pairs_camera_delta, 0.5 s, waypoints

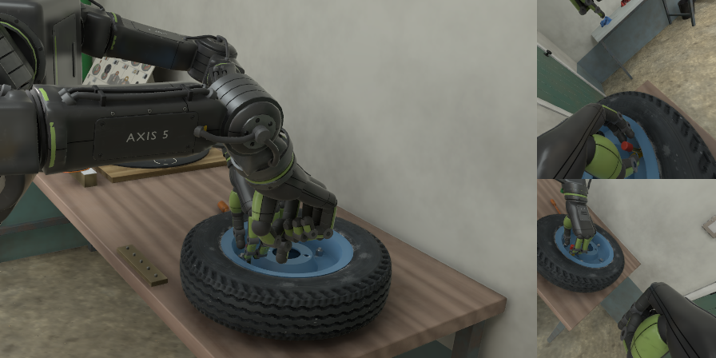R 17 92 809, -6 94 34, 65 -22 73, 0, tips 21 44 81, 18 48 125, 6 44 75, -10 40 66, -22 39 60. L -36 114 1120, -9 93 35, -51 -34 79, 24, tips 15 -27 124, 24 -66 125, 6 -66 125, -10 -41 66, -21 -39 59. Base. Camera 607, 7 -94 -34

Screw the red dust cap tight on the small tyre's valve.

R: position x=+0 y=+0 z=+0 rotation rx=-0.1 ry=+0.0 rz=-0.1 thumb thumb_x=+0 thumb_y=+0 thumb_z=+0 index index_x=+0 index_y=+0 index_z=+0 middle middle_x=+0 middle_y=+0 middle_z=+0 ring ring_x=+0 ring_y=+0 ring_z=+0 little little_x=+0 little_y=+0 little_z=+0 | L: position x=+2 y=+2 z=-1 rotation rx=+4.4 ry=-51.9 rz=-20.2 grip=+1 thumb thumb_x=+0 thumb_y=+1 thumb_z=+0 index index_x=+0 index_y=-1 index_z=+1 middle middle_x=+0 middle_y=+0 middle_z=+0 ring ring_x=+0 ring_y=+0 ring_z=-1 little little_x=-1 little_y=+0 little_z=+0 | base forward=+0 left=+0 turn_left=+0.0
